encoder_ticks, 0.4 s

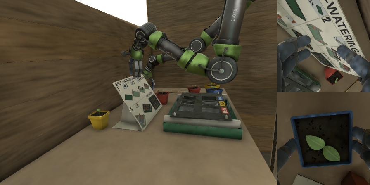R joints -4 40 44 27 -51 121, 767 -155 104, 13 -12 -98, -67 -74 0, 80, tips 0 -48 146, 12 48 147, -12 49 147. L joints 12 2 124 31 -74 148, 560 245 272, 33 -9 -94, 85 -41 34, 41, tips 0 29 145, 12 -28 147, -12 -28 147. Torso joints 736. Base. Camera 18 884 356, 61 -76 -22, -79 -61 -9
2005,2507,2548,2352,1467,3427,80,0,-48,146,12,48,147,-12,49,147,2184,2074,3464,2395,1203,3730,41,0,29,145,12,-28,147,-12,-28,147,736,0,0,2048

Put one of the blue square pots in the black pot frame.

1995,2379,2898,2363,1219,3434,65,0,-37,146,12,38,147,-12,39,147,2184,2074,3465,2396,1203,3730,41,0,30,145,12,-29,147,-12,-29,147,736,0,0,2048
